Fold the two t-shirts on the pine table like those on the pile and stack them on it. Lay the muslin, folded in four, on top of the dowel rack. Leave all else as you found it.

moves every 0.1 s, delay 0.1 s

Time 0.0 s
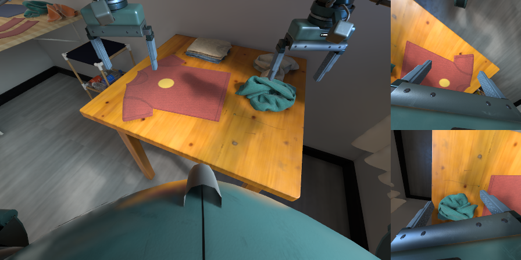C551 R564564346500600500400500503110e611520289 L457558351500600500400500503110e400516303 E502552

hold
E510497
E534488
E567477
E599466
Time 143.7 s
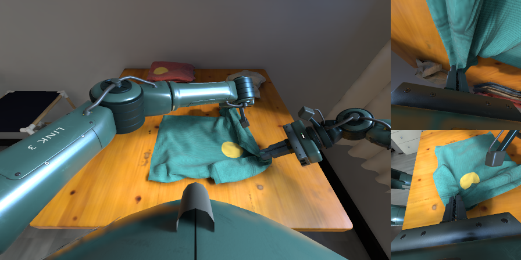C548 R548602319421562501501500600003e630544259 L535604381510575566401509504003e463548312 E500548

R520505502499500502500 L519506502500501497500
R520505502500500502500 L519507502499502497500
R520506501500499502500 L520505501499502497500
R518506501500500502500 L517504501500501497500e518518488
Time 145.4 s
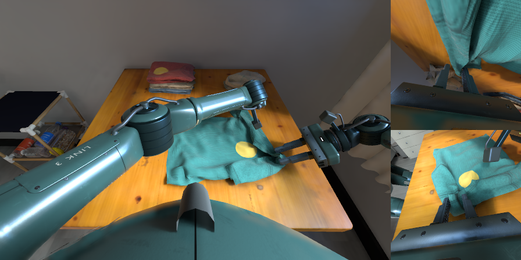C548 R561606320418557501501500600029e631544255 L547607382517574565402516507030e477556304 E500548

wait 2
R510496500500500496500 L499492497498500500500
R519492500500500493500 L498484493496500501500
R522489500500500493500 L496479491496500501500
R519489501500500493500 L493480491496499501500
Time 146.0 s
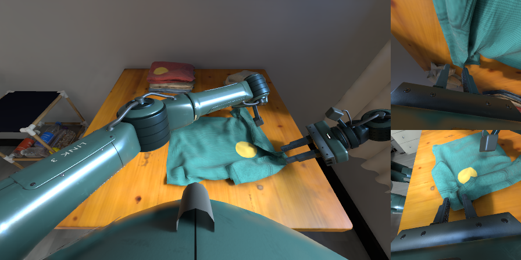C548 R566604320422562501501500600029e632543254 L547603380516577562401516506030e475555306 E500548

R513488503500500490500 L487482492494496499500
R507488504500500488500 L481483492492491497500
R504486505499500487500 L475482492490488495500
R502484506499500486500 L471481490490486494500
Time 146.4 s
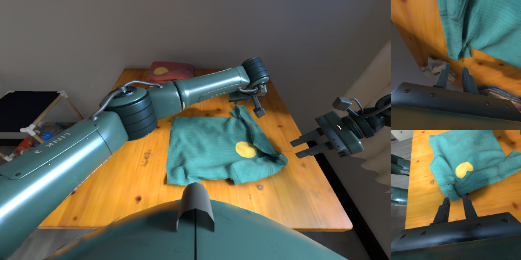C548 R572597322434575500501500600029e632540252 L539594376513583554402520493030e465550311 E500548

R501484507500500485500 L468480490489485494500
R501484507500500485500 L467481490489485495500
R501484507500500486500 L467481490489485495500
R500484507500500486500 L466483489489485494500
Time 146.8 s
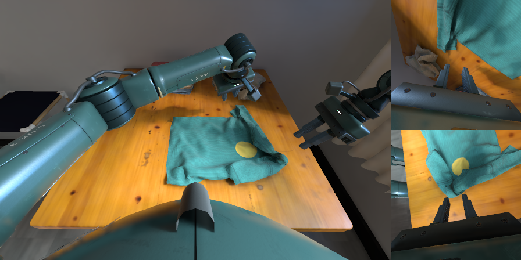C548 R572591324450586500501500600029e632539255 L527587372510589545407524471030e456548313 E500548

R498488508500500487500 L467487489490485495500e475502503
R495491508500500489500e494494519 L469492489491484497500e480505501
R494493508500500491500 L471496488491483498500
R493494508500500492500 L471497488492483498500
